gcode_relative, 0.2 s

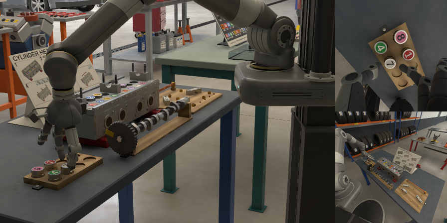R 667 261 65, 3 -4 -100, 57 -82 5, 45, tips 0 -36 176, 30 122 159, 0 33 178, -30 124 157. Base. Camera 327 1646 614, 3 -96 -29, -100 -3 -1

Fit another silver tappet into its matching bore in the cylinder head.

G91 G1 X0.1 Y-0.5 Z-14.1 A0.0 B0.0 C0.0 S44.9
